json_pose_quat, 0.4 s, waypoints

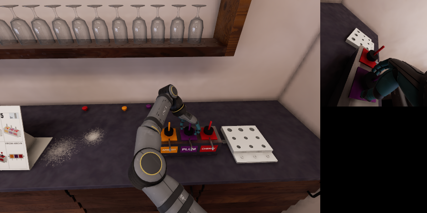R 495 1 137, 0 -1 -100, -41 -91 1, 55, tips 13 6 104, 18 73 105, 4 73 106. Base. Camera 26 156 661, 78 -3 -63, -4 -100 0
{"arm": {"position": [0.495, 0.001, 0.137], "rotation": [0.004, 0.978, -0.211, 0.002], "gripper": 0.055, "thumb": [0.013, 0.006, 0.104], "index": [0.018, 0.073, 0.105], "middle": [0.004, 0.073, 0.106]}, "base": [0.000, 0.000, 0.000]}

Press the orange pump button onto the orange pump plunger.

{"arm": {"position": [0.495, 0.001, 0.157], "rotation": [0.002, 0.977, -0.215, 0.001], "gripper": 0.054, "middle": [0.003, 0.073, 0.106]}}
